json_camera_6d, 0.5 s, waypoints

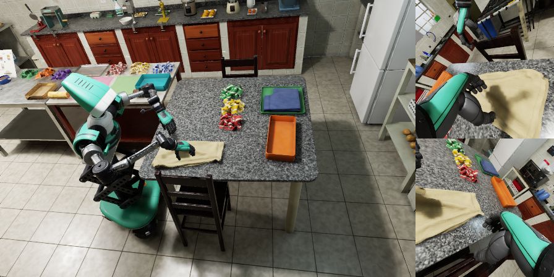R -135 99 1586, 12 73 68, 82 -46 34, 60, tips 15 9 125, 21 84 125, 3 84 126, -13 84 122, -28 87 109. L -267 -51 1795, 14 72 68, -62 -47 63, 59, tips 15 -10 124, 21 -84 125, 4 -84 126, -12 -85 121, -28 -86 110. Base. Camera 2109, -13 -73 -68
{"right": {"position": [-0.135, 0.099, 1.586], "rotation": [-0.559, -0.514, 0.651, 0.821, -0.456, 0.344], "gripper": 0.060, "thumb": [0.015, 0.009, 0.125], "index": [0.021, 0.084, 0.125], "middle": [0.003, 0.084, 0.126], "ring": [-0.013, 0.084, 0.122], "little": [-0.028, 0.087, 0.109]}, "left": {"position": [-0.267, -0.051, 1.795], "rotation": [-0.771, 0.507, -0.386, -0.622, -0.468, 0.628], "gripper": 0.059, "thumb": [0.015, -0.010, 0.124], "index": [0.021, -0.084, 0.125], "middle": [0.004, -0.084, 0.126], "ring": [-0.012, -0.085, 0.121], "little": [-0.028, -0.086, 0.110]}, "base": [0.000, 0.000, 0.000]}

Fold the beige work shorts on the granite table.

{"right": {"position": [-0.135, 0.100, 1.586], "rotation": [-0.559, -0.515, 0.650, 0.821, -0.456, 0.344], "gripper": 0.060, "thumb": [0.015, 0.009, 0.125], "index": [0.021, 0.084, 0.125], "middle": [0.004, 0.083, 0.126], "ring": [-0.012, 0.084, 0.122], "little": [-0.028, 0.087, 0.109]}, "left": {"position": [-0.267, -0.051, 1.795], "rotation": [-0.771, 0.507, -0.386, -0.622, -0.468, 0.628], "gripper": 0.059, "thumb": [0.015, -0.010, 0.124], "index": [0.021, -0.084, 0.125], "middle": [0.004, -0.083, 0.126], "ring": [-0.012, -0.085, 0.121], "little": [-0.027, -0.086, 0.110]}, "base": [0.018, 0.044, -0.134]}
